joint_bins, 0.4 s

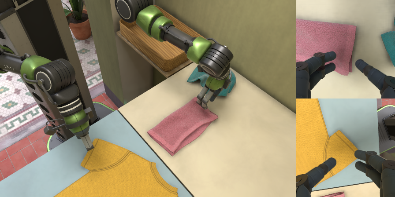R joints -7 -30 128 -23 -64 -144, 331 -228 113, 0 0 -100, -91 42 0, 33, tips 0 -26 145, 12 24 147, -12 24 146. L joints -11 18 72 -31 -87 -95, 578 158 58, -5 -15 -99, 29 95 -16, 34, tips 0 26 145, 12 -25 146, -12 -25 146. Torso joints 746. Base. Camera 683 -412 776, -33 51 -79, 84 54 0

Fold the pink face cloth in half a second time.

128 128 128 128 128 128 66 128 128 128 128 128 128 128 128 128 128 128 119 128 135 135 70 128 128 128 128 128 128 128 128 128 128 128 128 128
